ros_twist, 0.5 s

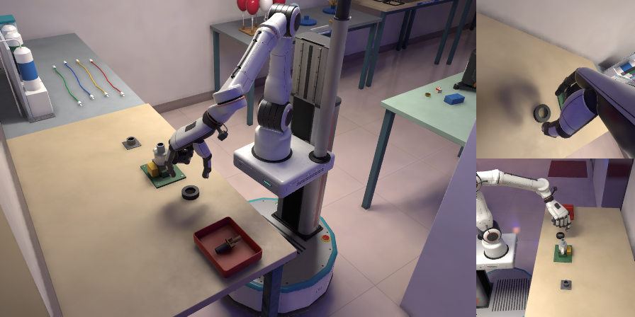R 513 65 95, -1 -1 -100, 74 -67 0, 56, tips 21 14 177, 21 119 178, 9 62 106, -14 57 94, -31 55 84. Base. Camera 1058 938 866, -54 -62 -57, -76 65 1

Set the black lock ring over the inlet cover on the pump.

twist: {linear: {x: 0.000, y: 0.001, z: -0.021}, angular: {x: 0.00, y: 0.00, z: 0.00}}
gripper: {position: 0.055}
thumb: {thumb_x: 0.000, thumb_y: 0.000, thumb_z: 0.000}
index: {index_x: 0.000, index_y: 0.000, index_z: 0.000}
middle: {middle_x: 0.000, middle_y: 0.000, middle_z: 0.000}
ring: {ring_x: 0.000, ring_y: 0.000, ring_z: 0.000}
little: {little_x: 0.000, little_y: 0.000, little_z: 0.000}
cmd_vel: {linear: {x: 0.000, y: 0.000}, angular: {z: 0.000}}
